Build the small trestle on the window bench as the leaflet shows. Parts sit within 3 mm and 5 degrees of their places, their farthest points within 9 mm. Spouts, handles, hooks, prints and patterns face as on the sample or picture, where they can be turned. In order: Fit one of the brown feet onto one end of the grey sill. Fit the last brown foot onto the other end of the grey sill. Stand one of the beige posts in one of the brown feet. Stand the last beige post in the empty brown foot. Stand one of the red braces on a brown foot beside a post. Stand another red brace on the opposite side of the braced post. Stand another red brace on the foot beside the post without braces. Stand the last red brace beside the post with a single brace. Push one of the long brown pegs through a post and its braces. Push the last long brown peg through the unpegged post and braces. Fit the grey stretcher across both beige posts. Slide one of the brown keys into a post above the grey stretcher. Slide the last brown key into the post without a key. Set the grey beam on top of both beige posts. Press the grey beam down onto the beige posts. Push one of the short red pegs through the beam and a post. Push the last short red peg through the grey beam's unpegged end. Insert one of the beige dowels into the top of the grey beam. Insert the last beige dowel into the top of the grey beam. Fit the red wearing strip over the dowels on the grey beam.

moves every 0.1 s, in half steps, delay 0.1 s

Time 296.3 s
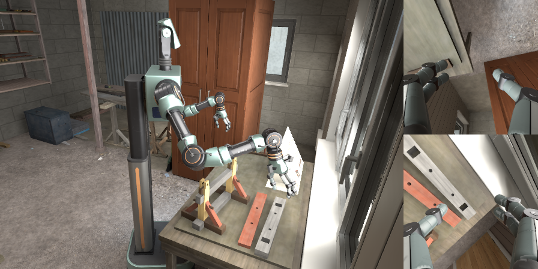C523 R594660476528595486545474415076t500453645i512546647m488546647e500629486 L546678691515598512427503568073t500545645i512455647m488456646e463652692

hold
hold
hold
hold
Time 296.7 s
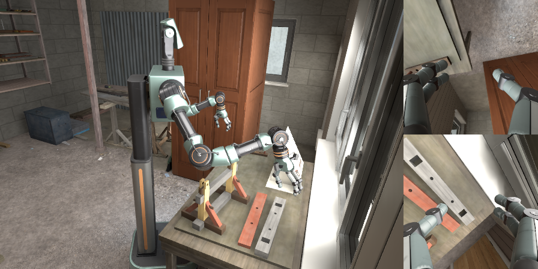C523 R594658478529595486546474415076t500453645i512546647m488546647e502628486 L544677692516598512426504567073t500545645i512455647m488456646e463652692

hold
hold
hold
hold
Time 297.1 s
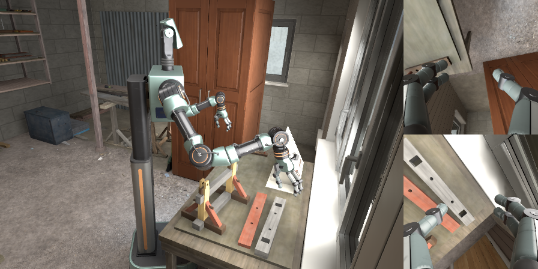C523 R596659478529595487546474415076t500453645i512546647m488546647e503629486 L546677692515598512426503567073t500545645i512455647m488456646e464652691

hold
hold
R496516504504494502500
R494536508507486504500
